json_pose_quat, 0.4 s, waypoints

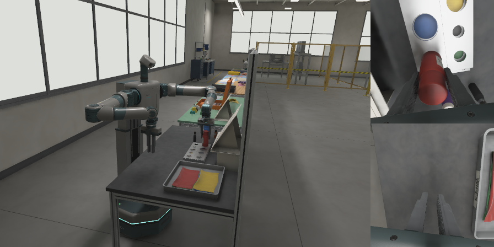R 438 -426 158, 0 0 -100, 100 9 0, 20. L 558 163 101, -4 17 -98, -97 -23 0, 51. Base. Camera 1399 -1708 832, -46 84 -29, 87 49 3
{"right": {"position": [0.438, -0.426, 0.158], "rotation": [0.000, -0.674, -0.739, 0.003], "gripper": 0.020}, "left": {"position": [0.558, 0.163, 0.101], "rotation": [0.055, -0.783, 0.616, 0.068], "gripper": 0.051}, "base": [0.000, 0.000, 0.000]}

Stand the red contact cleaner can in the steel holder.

{"left": {"position": [0.557, 0.163, 0.098], "rotation": [0.056, -0.783, 0.616, 0.064], "gripper": 0.063}}
